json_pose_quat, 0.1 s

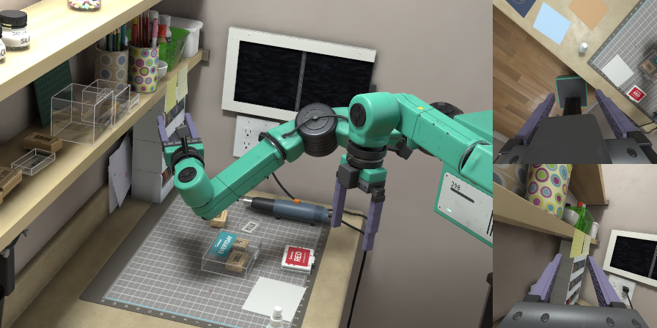R 465 -613 303, -27 -94 22, -94 31 12, 51. L 385 -72 288, 0 0 -100, 0 -100 0, 80. Camera 1287 887 981, -52 -75 -41, -85 52 10
{"right": {"position": [0.465, -0.613, 0.303], "rotation": [0.655, 0.404, -0.474, 0.428], "gripper": 0.051}, "left": {"position": [0.385, -0.072, 0.288], "rotation": [0.001, -1.000, -0.001, 0.001], "gripper": 0.080}}

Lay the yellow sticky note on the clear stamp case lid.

{"right": {"position": [0.464, -0.628, 0.307], "rotation": [0.654, 0.403, -0.475, 0.429], "gripper": 0.037}, "left": {"position": [0.384, -0.072, 0.288], "rotation": [0.000, -1.000, -0.001, 0.000]}}
